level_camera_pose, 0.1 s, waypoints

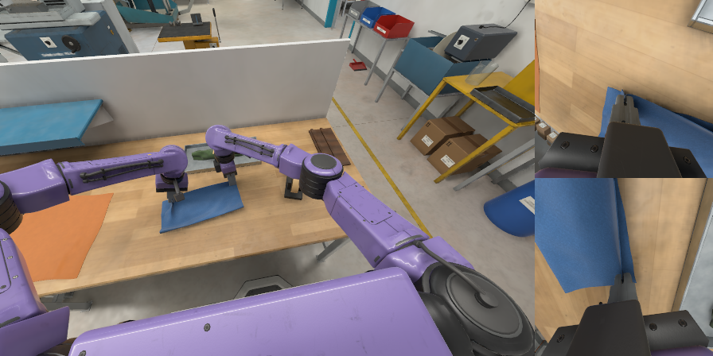R -141 600 402, 5 99 -15, -32 16 93, 2. L -363 598 326, -38 92 -13, 87 40 30, 3. Base. Head -10 55. Camera 623, 0 82 57, 100 0 0
R465650351505599485468516593002 L409649331462592487587540530003 B500500500 E500500

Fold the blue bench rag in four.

R465650351505599485468516593030 L409649331462591487586540530022 B499500500 E502497
